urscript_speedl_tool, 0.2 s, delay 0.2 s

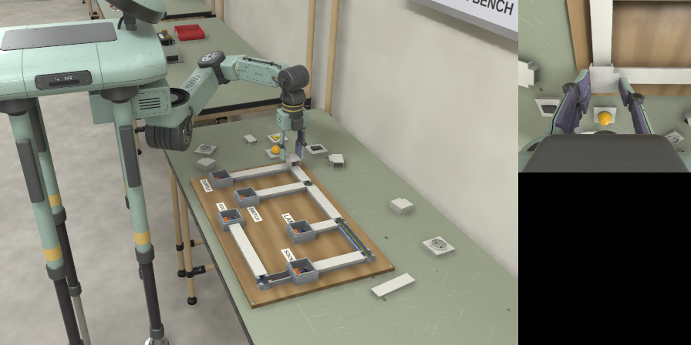R 101 805 1452, 0 100 0, -94 0 -35, 43. Base. Camera 876, 0 52 86, 100 0 0

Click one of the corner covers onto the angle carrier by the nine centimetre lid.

speedl(in_tool([0.004, 0.003, 0.030, 0.00, 0.00, 0.00]), a=5)
rq_move(183)
set_base([0.000, 0.000, 0.00])
